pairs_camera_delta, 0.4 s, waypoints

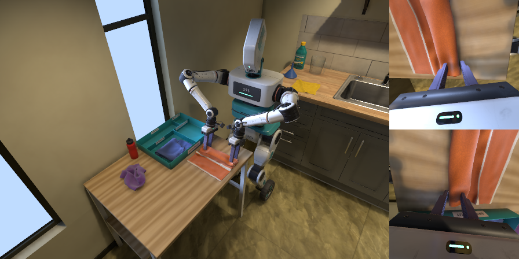R 90 120 1633, -9 89 45, -65 29 -70, 40. L 252 190 1526, -10 88 46, 65 -29 70, 41. Base. Camera 1132, -7 -78 -62

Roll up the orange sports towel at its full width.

R: position x=-1 y=+3 z=+1 rotation rx=-0.6 ry=-0.2 rz=+1.1 grip=-10 | L: position x=-1 y=+3 z=+1 rotation rx=-0.9 ry=-0.6 rz=+0.8 grip=-11 | base forward=+0 left=+0 turn_left=+0.0
